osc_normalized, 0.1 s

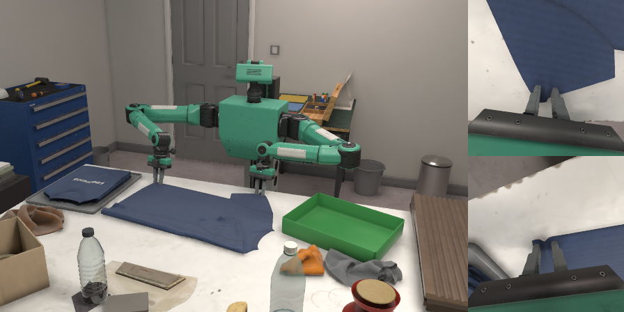R 484 -329 816, 20 -2 -98, 6 100 0, 21. L 398 166 816, 17 -2 -99, -6 -100 1, 20. Base. Camera 2149 744 1687, -87 -35 -35, -38 92 2

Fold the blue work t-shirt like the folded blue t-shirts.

[0.000, 0.005, 0.000, 0.004, 0.004, 0.000, 0.71, -0.002, 0.002, -0.001, 0.003, -0.005, -0.001, 0.74, 0.000, 0.000, 0.000]
